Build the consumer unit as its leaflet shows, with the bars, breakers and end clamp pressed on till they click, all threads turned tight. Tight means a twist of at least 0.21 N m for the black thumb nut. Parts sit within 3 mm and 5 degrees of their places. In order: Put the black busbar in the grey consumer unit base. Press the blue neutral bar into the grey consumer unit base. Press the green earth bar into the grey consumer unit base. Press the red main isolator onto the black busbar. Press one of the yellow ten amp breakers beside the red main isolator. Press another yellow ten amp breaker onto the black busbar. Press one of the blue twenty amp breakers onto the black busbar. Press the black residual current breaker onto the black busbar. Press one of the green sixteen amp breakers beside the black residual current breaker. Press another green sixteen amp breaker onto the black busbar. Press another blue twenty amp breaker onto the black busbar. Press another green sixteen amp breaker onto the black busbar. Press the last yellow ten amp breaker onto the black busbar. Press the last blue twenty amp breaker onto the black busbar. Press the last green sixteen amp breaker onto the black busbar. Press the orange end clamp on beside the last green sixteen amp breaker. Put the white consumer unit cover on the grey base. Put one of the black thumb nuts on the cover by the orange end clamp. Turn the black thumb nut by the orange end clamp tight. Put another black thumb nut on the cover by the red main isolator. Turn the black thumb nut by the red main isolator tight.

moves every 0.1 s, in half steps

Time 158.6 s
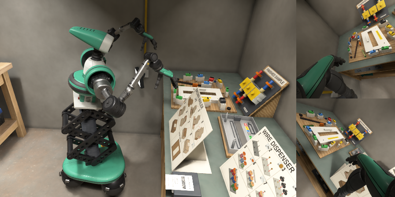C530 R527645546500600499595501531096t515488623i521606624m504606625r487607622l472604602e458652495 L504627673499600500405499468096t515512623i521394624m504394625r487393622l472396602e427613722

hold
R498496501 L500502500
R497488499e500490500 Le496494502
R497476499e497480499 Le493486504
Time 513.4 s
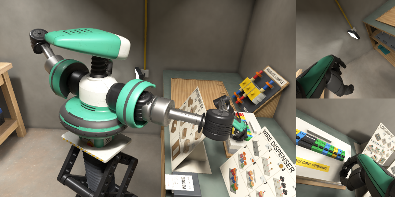C530 R617682476500600501586501448019t515530624i523565625m506563624r490542556l478542551e563614408 L440646585500600500502500400038t515490624i516417626m507456574r490459566l479461559e357580544

R503498501497616499500i499489497m499490497e534484611
R504498500498616501500t504523492m500491497r499501500
R504498498500618500500t504522493
R504500498500618500500t505520494i498491497m500492497e509506592
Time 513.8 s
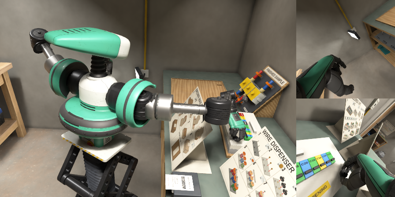C530 R617682476500600501522501402019t514530624i524564625m506563624r490543556l478542551e568613428 L440647585500600500502500400038t515490624i516417626m507456574r490459566l479461559e357580544

R503498496498616501500t505517495i498493498m500494498
R503498496498604501500t504514496i499495498m500496498
R503500496500588500500t504512497i500496499m500497499
R502500495500556500500t504511497
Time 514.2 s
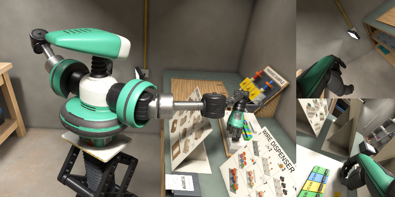C530 R617682476500600500457500410020t515530624i524565625m506564625r490543556l478542551e569616443 L440646586500600500502500400038t515490624i516417626m507456574r490459566l479461559e357580544

Rt504514496i499494498m500495498
Rt504516495i499493498
hold
Rt503513497i499495499m500496499
R502498495t501505499i500498500m500498500
Rt500499500i500501500m500501500
Rt500499500i500501500
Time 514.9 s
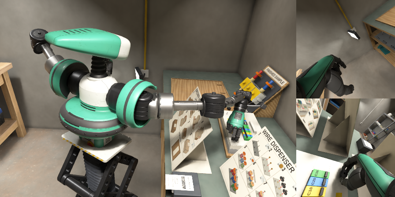C530 R617682476500600500453500412021t514528624i524565625m506563625r490543556l478542551e568617445 L440646585500600500502500400038t515490624i516417626m507456574r490459566l479461559e357580544

R503500496t500499500i500502500m500502500
Rt501499500i500503500m500503500
Rt501495500i500506500m500506500r500499501l500500501
Rt502492500i500507500m500508500r500498503l500499504
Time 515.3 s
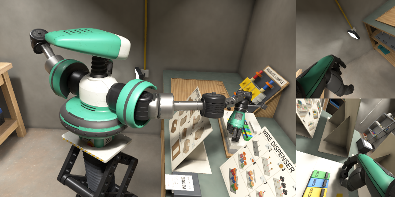C530 R617682475500600500453500412028t514525624i524569625m506567625r490543556l478542551e568617445 L440646585500600500502500400038t515490624i516417626m507456574r490459566l479461559e357580544

Rr501497505l500499503
Rt500497500m500504501r500499506l501498505
Ri500501500l500500503
Rr500500504l500500503
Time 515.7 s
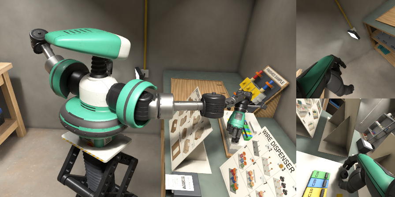C530 R617682475500600500453500412040t515519624i524574625m506574625r490541563l478540556e568617445 L440646585500600500502500400038t515490624i516417626m507456574r490459566l479461559e357580544

Rr500500502l500500502
Rr500500502
R498498501500498500500r500500502
R498498501500472500500l501500501
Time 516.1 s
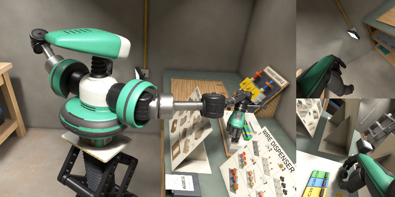C530 R617682476500600500454499411040t515519624i524574625m506574626r490541566l478540558e568617445 L440646585500600500502500400038t515490624i516417626m507456574r490459566l479461559e357580544

R500498500500442500500e502480465
R502498499500414500500
R500496500500396500500l500499501
R499498498499388498500
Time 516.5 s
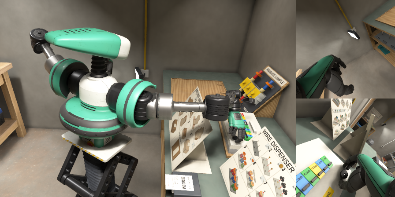C530 R617682476500600500515500401040t515519624i524574625m506574626r490540566l479539559e569613435 L440647585500600500502500400038t515490624i516417626m507456574r490459566l479461559e357580544

R497498499499388498500
R498498501498388501500
R498498501498386501500
R498500501500386500500
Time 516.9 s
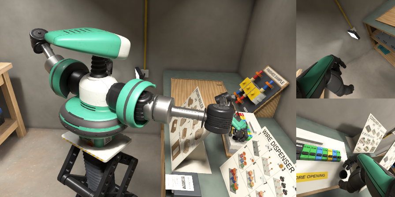C530 R617682475500600500581500442040t515519624i524574625m506574626r490540566l478539560e566613416 L440646585500600500502500400038t515490624i516417626m507456574r490459566l479461559e357580544

R497500499500386500500
R497500499500388500500
R499500498500388500500e450520415
R499502498502392499500
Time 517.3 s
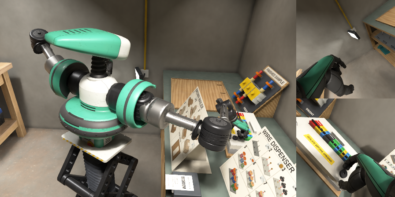C530 R617682476500600499599500517040t515519624i524574625m506574626r490540566l478539560e557616398 L440647585500600500502500400038t515490624i516417626m507456574r490459566l479461559e357580544

R499502498502396499500
R502500499502404499500e475510468 Le501498502
R504500498502412499500
R504500498502424499500
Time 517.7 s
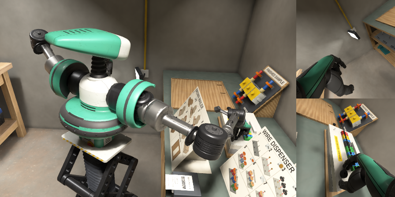C530 R616682476501600500567500574040t515519624i524574625m506574626r490540566l478539560e552619390 L440646585500600500502500400038t515490624i516417626m507456574r490459566l479461559e357581544

R503502496500434500500
R503500501500456500500
hold
hold
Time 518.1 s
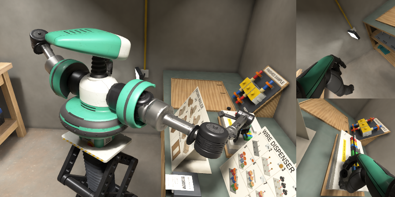C530 R617682476500600500546499589040t515519624i524574625m506574626r490540566l478539560e553618392 L440646585500600500502500400038t515490624i516417626m507456574r490459566l479461559e357581544

hold
hold
hold
R499502498
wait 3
Rt500505500i500496500m500495500
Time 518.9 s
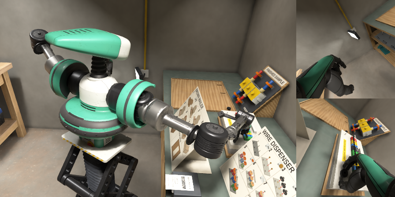C530 R616683475500600500546500589040t515519624i524574625m506574626r490540566l478539560e553618391 L440646585500600500502500400038t515490624i516417626m507456574r490459566l479461559e357581544

Rt500510500i500490500m500494500
R499500498t500505500i500495500m500494500
Rt500504500i500495500m500494500
Rm500498499
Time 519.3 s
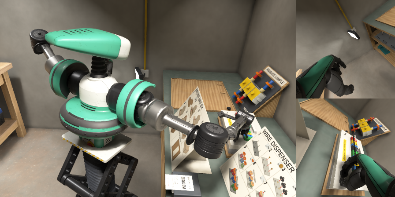C530 R616683475500600500546500589026t515526624i524568625m506567626r490540566l478539560e553618391 L440646585500600500502500400038t515490624i516417626m507456574r490459566l479461559e357581544

Rt502517495i499490498m500492497r500500498l501500498
Rt504533487i497483494m500485493r500500497l501500497
Rt505538481i497479492m499482491
Rt504528488i498483494m499486494r500500497l501501497
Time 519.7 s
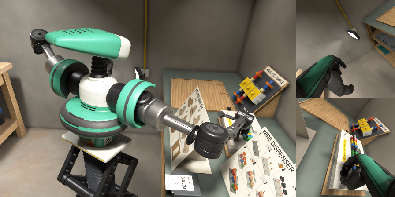C530 R616683475500600500546500589018t515532623i524565625m506564624r490540564l479539557e553618391 L440646585500600500502500400038t515490624i516417626m507456574r490459566l479461559e357581544

Rt503520493i498487496m500491496r500500497
Rt502513496i498491498m501494498l501500498
Rt502512496i498492498r500500497l500500498
R500498500500506500500t502509497i499493498m500496498l500500498
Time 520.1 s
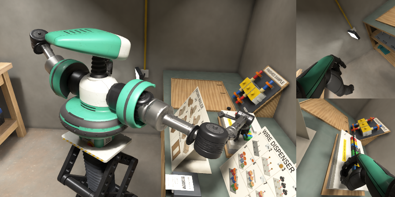C530 R616683475500600500546500589019t515531623i524566626m506565625r490540561l479540555e553618391 L440646585500600500502500400038t515490624i516417626m507456574r490459566l479461559e357581544

R500498500500520500500t502507498r500500497l500500498
R500498500500538500500m500496498r500501497l500501498
R498498501501552502500t502512497i499492498m500495498
R498498501501560502500t502516495i498490497m500493498l500501499
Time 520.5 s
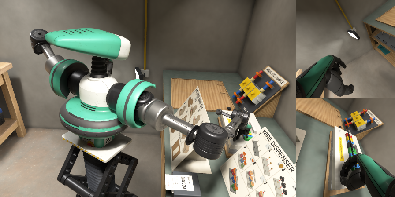C530 R617683475500600500565500576020t515530623i524566625m506565624r490541557l479540552e552618390 L440646585500600500502500400038t515490624i516417626m507456574r490459566l479461559e357581544

R498498501500562500500t503518494i498489497m500492497r499501499l500501499e499504503
R500498500500564500500t503520493i498488496m500491496
R500498500502568499500t503516495i499489497m500492497r500501499l500501499
R500500500500578500500t503514496i499491497m499494498r500501499
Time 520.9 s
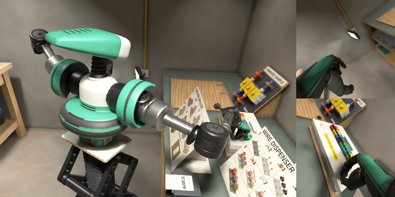C530 R617683475500600500592500540019t515531623i524565625m506564624r490542556l478542551e553618392 L440646585500600500502500400038t515490624i516417626m507456574r490459566l479461559e357581544

R501498502500594500500r500502499
R501498502501608502500
R503498501500614500500
R503498501500616500500t503518494i498490497m500494498
